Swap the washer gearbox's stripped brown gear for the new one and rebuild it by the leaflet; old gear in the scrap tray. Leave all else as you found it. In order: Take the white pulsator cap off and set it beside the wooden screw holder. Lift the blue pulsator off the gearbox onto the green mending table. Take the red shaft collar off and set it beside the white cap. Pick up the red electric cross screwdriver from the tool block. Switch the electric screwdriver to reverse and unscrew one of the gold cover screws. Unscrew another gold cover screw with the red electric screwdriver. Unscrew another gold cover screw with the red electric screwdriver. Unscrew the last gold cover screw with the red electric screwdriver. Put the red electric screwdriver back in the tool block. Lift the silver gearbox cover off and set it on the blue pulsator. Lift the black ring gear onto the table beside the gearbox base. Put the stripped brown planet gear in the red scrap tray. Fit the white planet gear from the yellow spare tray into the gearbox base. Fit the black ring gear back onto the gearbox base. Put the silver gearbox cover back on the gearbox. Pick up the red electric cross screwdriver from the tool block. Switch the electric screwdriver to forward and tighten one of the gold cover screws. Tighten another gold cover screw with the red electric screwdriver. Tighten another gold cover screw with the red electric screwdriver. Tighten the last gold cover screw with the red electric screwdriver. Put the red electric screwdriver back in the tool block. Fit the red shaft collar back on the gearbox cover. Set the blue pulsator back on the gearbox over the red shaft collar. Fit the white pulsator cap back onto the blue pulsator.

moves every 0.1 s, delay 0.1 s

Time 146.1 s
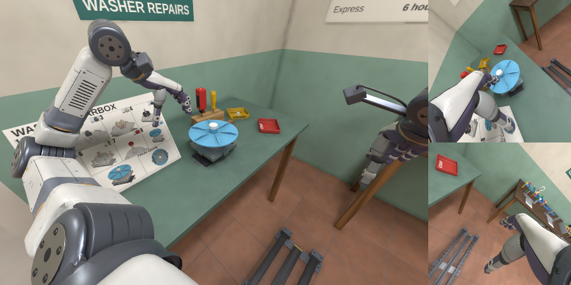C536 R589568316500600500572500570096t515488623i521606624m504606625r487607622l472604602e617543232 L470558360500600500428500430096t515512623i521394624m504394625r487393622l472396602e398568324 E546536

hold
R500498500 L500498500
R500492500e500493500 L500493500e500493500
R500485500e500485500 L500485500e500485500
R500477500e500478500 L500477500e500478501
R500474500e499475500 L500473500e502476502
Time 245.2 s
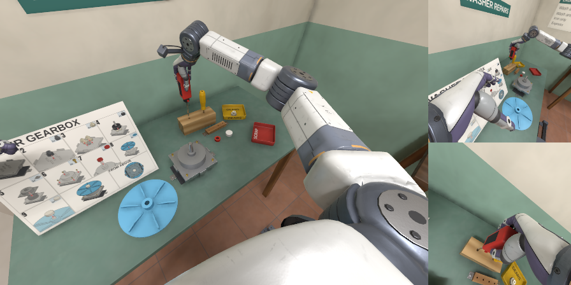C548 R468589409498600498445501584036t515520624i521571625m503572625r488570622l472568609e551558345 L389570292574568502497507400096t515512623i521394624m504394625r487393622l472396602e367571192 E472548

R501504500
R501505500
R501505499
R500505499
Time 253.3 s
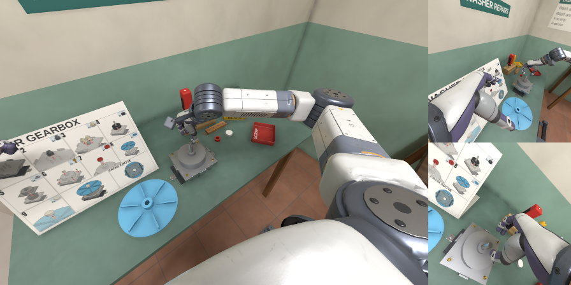C548 R478610351499600500438499578045t515517624i524578625m506576625r490540566l479539559e577570339 L389569292574568502497507400096t515512623i521394624m504394625r487393622l472396602e367571192 E472548

R500520499e500505498
Ri500501500
hold
hold
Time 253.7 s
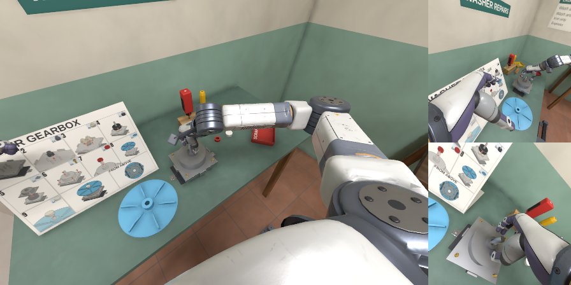C548 R478619349500600500438500578047t515516624i524577625m506578625r490540567l478539560e577574338 L389570292574568502497507400096t515512623i521394624m504394625r487393622l472396602e367571192 E472548

hold
hold
R500507500
R500515500t500505500i500496500m500495500
R500520500
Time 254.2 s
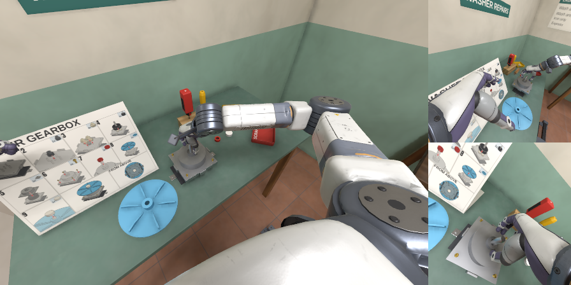C548 R478620349500600500438500578047t515516624i524577625m506578625r490540567l478539560e578574338 L389570292574568502497507400096t515512623i521394624m504394625r487393622l472396602e367571192 E472548

R499519500i500496500m500495500
R500512500t500504500i500496500m500495500
R500505500i500496500m500495500
Rt500503500i500496500m500495500
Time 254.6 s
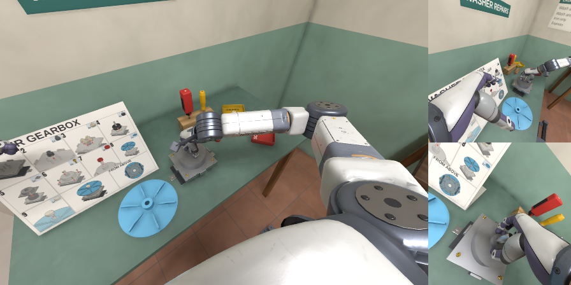C548 R478626349500600500438500578036t515521624i524572625m506571625r490540567l478539560e577577337 L389570292574568502497507400096t515512623i521394624m504394625r487393622l472396602e367571192 E472548

Rt500504500i500496500m500495500
Ri500496500m500498500
Rt500504500i500496500m500501500
Rt500499500i500496500m500501500
Rt500504499i500499500m500497499r500500499l501500499
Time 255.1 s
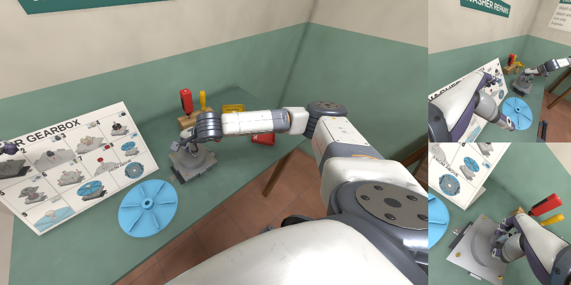C548 R478626349500600500438500578029t515524624i524567625m506568625r490540567l478539560e577577337 L389570292574568502497507400096t515512623i521394624m504394625r487393622l472396602e367571192 E472548

Rt501512497i499495498m500492497r500500497l501500498
Rt501520495i499492498m499490497l501500497
Rt502522494i498490497m499490497r500500497
R500499500m499490497r500500497l501500497
R500497500t502522494i498489497m500489496r500500497
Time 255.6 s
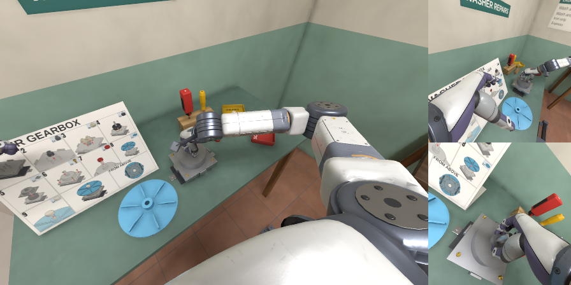C548 R478626349500600500438500578026t515526624i524566625m506567625r490540563l479539557e577577337 L389570292574568502497507400096t515512623i521394624m504394625r487393622l472396602e367571192 E472548

R500495500i499489497r500500497l500500498
R500493500r500500497l500500498
R500491500
R500491500r500501497l500501498
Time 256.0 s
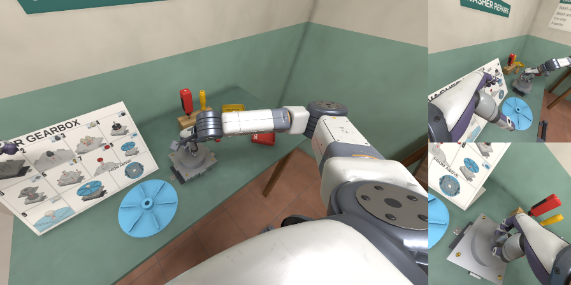C548 R478625349500600500438500578025t515526624i524566625m506567625r490540560l479539554e578577337 L389570292574568502497507400096t515512623i521394624m504394625r487393622l472396602e367571192 E472548

R500492500
hold
Rr500501499l500501498
R500498500
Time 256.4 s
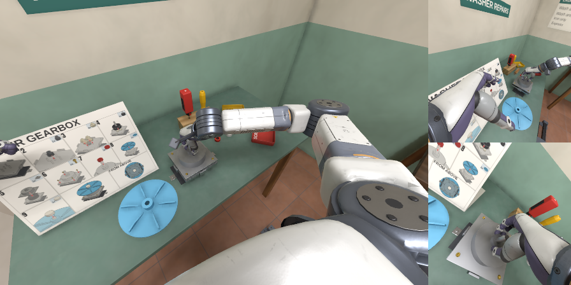C548 R478623349500600500438500578025t515526624i524566625m506567625r490541558l479540553e578576337 L389570292574568502497507400096t515512623i521394624m504394625r487393622l472396602e367571192 E472548

hold
Rr499501499
hold
R500494500
R500486500
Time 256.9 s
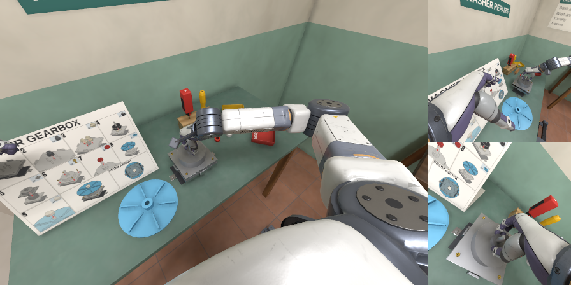C548 R478623349500600500438500578025t515526624i524566625m506567625r490542556l478541551e578576337 L389570292574568502497507400096t515512623i521394624m504394625r487393622l472396602e367571192 E472548

R500479500
R500476499
R500476499
R499476499e498486504
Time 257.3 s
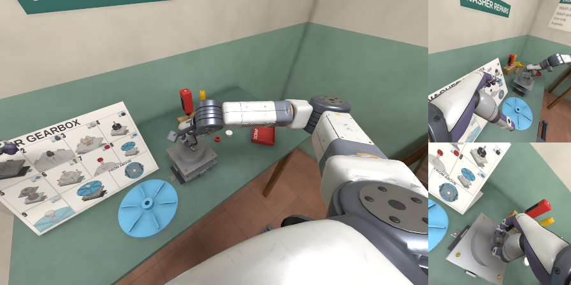C548 R478616349499600500438500578025t515526624i524566625m506567625r490542556l478541551e577573338 L389570292574568502497507400096t515512623i521394624m504394625r487393622l472396602e367571192 E472548

R500476500
R500476500
R500474500
R500471499
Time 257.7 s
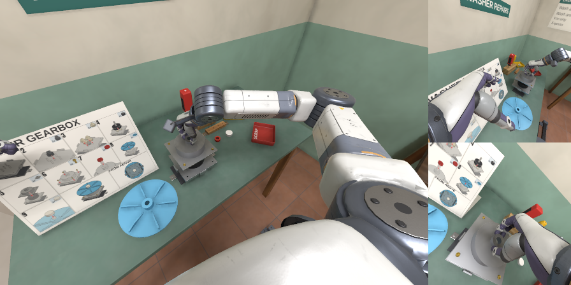C548 R478607349500600500438500578025t515526624i524566625m506567625r490542556l478541551e577569339 L389570292574568502497507400096t515512623i521394624m504394625r487393622l472396602e367571192 E472548

R496471495500499500500
R490474488500496499500
R481481478500493499500
R473490469500489500500
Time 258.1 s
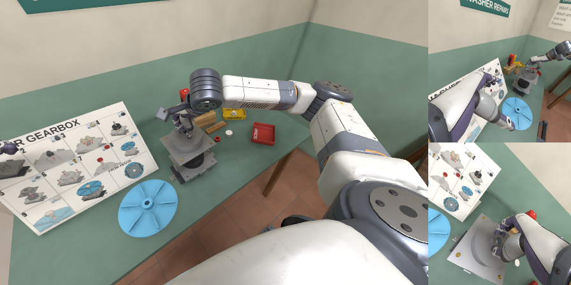C548 R476597346500600500435500576025t515526624i524566625m506567625r490542556l478541551e574565341 L389570292574568502497507400096t515512623i521394624m504394625r487393622l472396602e367571192 E472548

R468499463500487500500
R466503461500486500500e465503507
R466506460500487500500e463501506
R466509461500487501500
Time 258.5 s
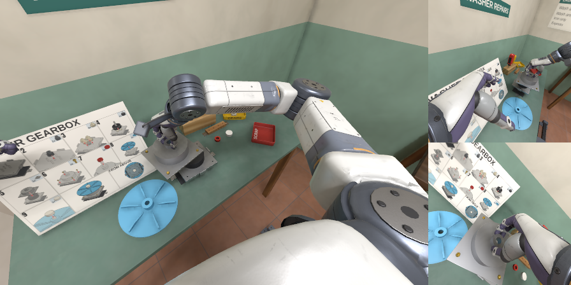C548 R464597333500600500423500564025t515526624i524566625m506567625r490542556l478541551e562565344 L389570292574568502497507400096t515512623i521394624m504394625r487393622l472396602e367571192 E472548

R467514461500487500500
R469518463500488500500
R471523465500488500500
R473528468499487501500
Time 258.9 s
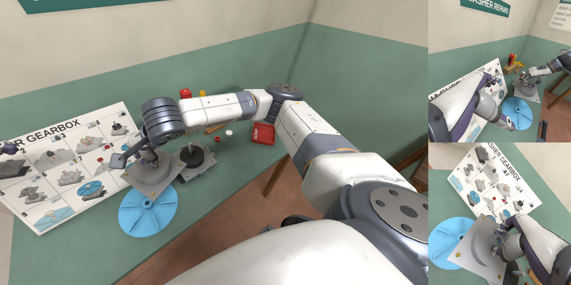C548 R451603318500600500414500551025t515526624i524566625m506567625r490542556l478541551e547568345 L389570292574568502497507400096t515512623i521394624m504394625r487393622l472396602e367571192 E472548

R476534472500489501500
R481540477500493500500e480523492
R487541483500496500500e487522492
R492536490e495519494
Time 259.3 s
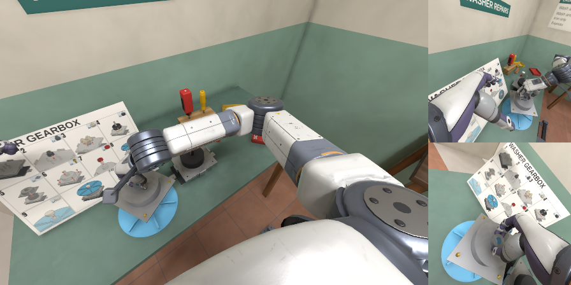C548 R442617308501600500408500539025t515526624i524566625m506567625r490542556l478541551e537576342 L389570292574568502497507400096t515512623i521394624m504394625r487393622l472396602e367571192 E472548

R496525495e499514496
R499512498
hold
hold
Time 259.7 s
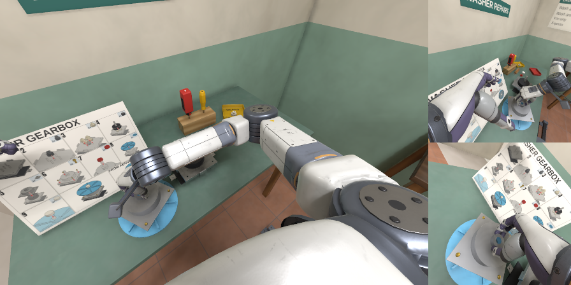C548 R441626306500600500408500538025t515526624i524566625m506567625r490542556l478541551e535582340 L389570292574568502497507400096t515512623i521394624m504394625r487393622l472396602e367571192 E472548

hold
hold
hold
R500498500
